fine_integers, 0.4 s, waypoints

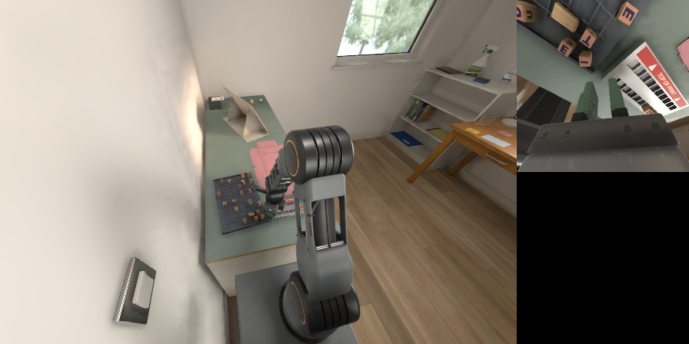R 410 7 66, 0 2 -100, 81 -58 -1, 21. Base. Head -11 46. Camera 19 151 746, 68 -14 -72, -20 -98 0
41027,708,6629,-27809,-14297,-97,2097,0,0,0,-2005,7996

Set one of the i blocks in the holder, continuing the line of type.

40696,4383,5520,-29290,-11289,-26,2097,-7,0,3,-2018,7984
